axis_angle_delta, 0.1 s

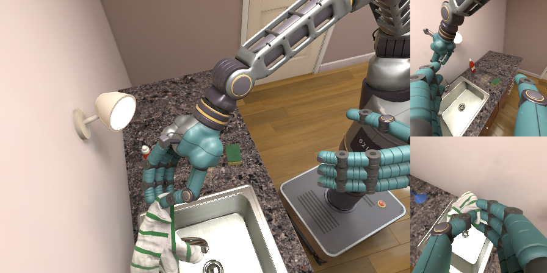R 1037 -28 437, 68 19 -70, 27 -96 1, 0, tips 0 -18 232, 37 5 233, 0 10 236, -37 1 233. L 591 97 540, 51 -79 -34, -86 -48 -17, 202, tips 0 120 232, 37 -117 234, 0 -117 234, -37 -117 234. Camera 1038 306 1098, -22 -55 -81, -90 44 -5

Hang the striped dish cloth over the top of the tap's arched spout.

right position: -0.3 -1.4 -4.0; rotation: -0.35 0.94 0.00 1.7; thumb: 0.0 1.0 -0.4; index: 0.0 0.0 0.0; middle: 0.0 -1.0 -0.4; ring: 0.0 0.0 0.0
left position: 0.0 0.0 0.0; rotation: 0.79 -0.53 0.29 0.1
